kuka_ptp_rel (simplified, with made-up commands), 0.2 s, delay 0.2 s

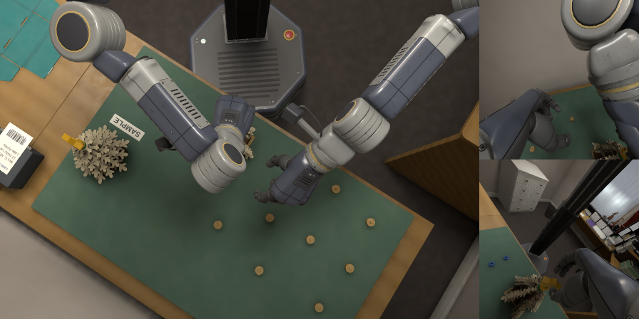R joints 15 68 -79 53 96 -108 -126, 462 -93 281, 0 1 -100, -97 24 0, 28, tips 15 25 124, 23 69 125, 6 68 125, -10 40 66, -21 39 60. L joints 25 71 -89 70 84 -40 20, 589 -25 326, -16 -40 -90, -89 46 -4, 30, tips 15 -16 125, 15 -78 126, 6 -44 74, -10 -40 66, -21 -39 60. Torso joints 823. Base. Camera 651 -78 1173, -12 1 -99, 7 100 0

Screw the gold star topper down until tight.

R: PTP_REL {A1 0.02, A2 -0.72, A3 -0.03, A4 -0.32, A5 -0.58, A6 0.86, A7 0.05}
R: GRIP(18.7)
R: SET_thumb({thumb_x -0.1, thumb_y 2.4, thumb_z 0.0})
R: SET_index({index_x 0.0, index_y -3.4, index_z 0.0})
R: SET_middle({middle_x 0.0, middle_y -2.0, middle_z 0.0})
L: PTP_REL {A1 0.06, A2 -0.02, A3 0.00, A4 0.04, A5 0.02, A6 0.01, A7 -0.04}
L: GRIP(30.4)
